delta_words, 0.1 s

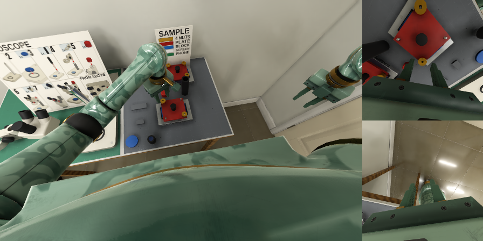R 497 435 280, 0 100 1, 65 1 -76, 37. L -85 477 326, 0 100 0, -76 0 -65, 42. Base. Camera 574, 0 92 40, 100 0 0

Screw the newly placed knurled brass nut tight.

R right 0 L right 1 tipaway 0 B500500500
